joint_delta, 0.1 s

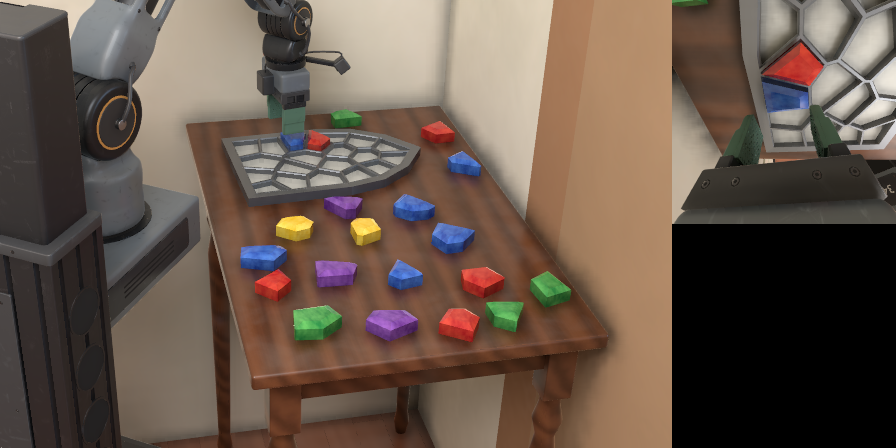R joints 12 36 102 0 41 33, 517 -95 843, 1 -1 -100, -70 -72 0, 60. Torso joints 460. Base. Camera -1126 -833 1680, 81 31 -50, 38 -93 3

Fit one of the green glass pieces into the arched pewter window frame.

R506529437500534318500 B500500500
